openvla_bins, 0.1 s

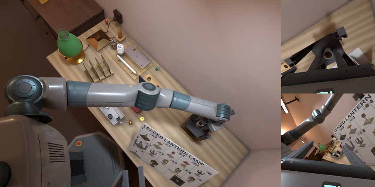R -33 361 819, -8 -95 30, 48 23 85, 128. L 345 174 1012, -3 34 94, 37 88 -31, 46. Base. Camera 1927, 3 -35 -94

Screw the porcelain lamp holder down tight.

128 128 128 128 128 128 255 128 128 128 130 115 91 92 128 128 128
